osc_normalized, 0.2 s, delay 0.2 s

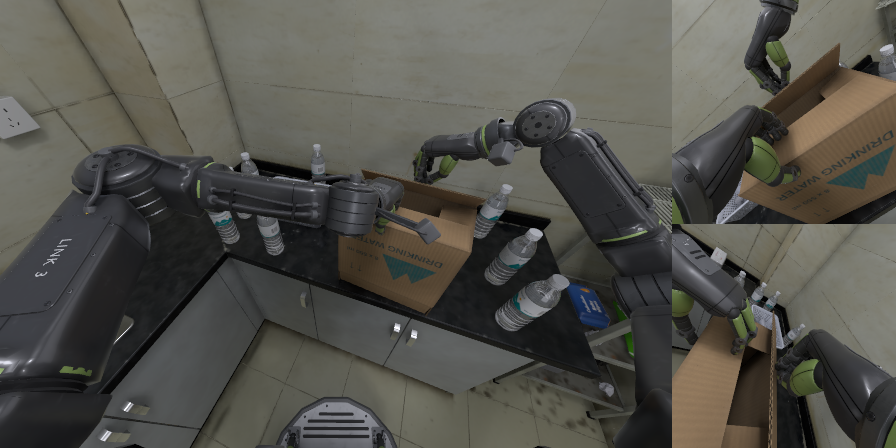R 544 -197 1142, 15 18 -97, 63 74 23, 0, tips 12 43 122, 22 55 127, 4 51 126, -12 51 122, -27 52 109. L 469 -114 1098, 31 -18 -93, -82 45 -36, 51, tips 15 -10 124, 21 -77 125, 4 -75 123, -13 -74 122, -28 -76 109. Base. Head 0 45. Camera 103 1 1442, 71 0 -71, 0 -100 0

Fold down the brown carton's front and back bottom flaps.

[-0.052, -0.036, -0.055, 0.023, -0.016, -0.047, 0.99, 0.000, 0.000, 0.000, 0.000, 0.000, 0.000, 0.000, 0.000, 0.000, 0.000, 0.000, 0.000, 0.000, 0.000, 0.000, 0.000, -0.002, 0.000, 0.000, 0.000, 0.000, 0.26, -0.003, 0.040, 0.003, 0.000, -0.011, 0.000, 0.000, -0.008, 0.002, 0.000, 0.000, 0.000, 0.000, 0.000, 0.000, 0.000, 0.000, 0.000, 0.000, 0.000]
